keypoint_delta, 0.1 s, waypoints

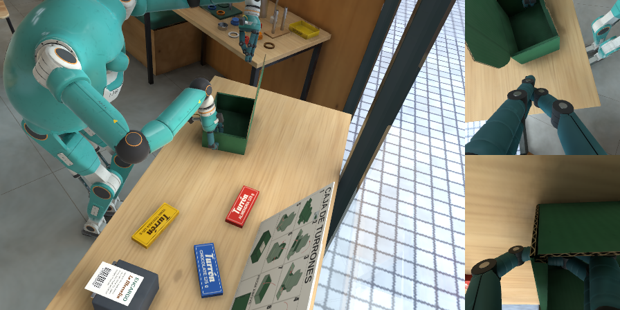R 40 936 992, 30 95 -5, 16 0 99, 4, tips 0 -11 129, 12 10 126, -12 10 129. L 126 777 1350, -8 86 -50, -83 22 51, 0, tips 0 -18 141, 12 -20 157, -12 -19 157. Base. Camera 959, 7 70 71, 100 -10 0

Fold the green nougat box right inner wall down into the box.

R499502500502500504501500495t500512493i500493496m500485489 L501500500497499499497499499t500483484i500506499m500506499 B508486512
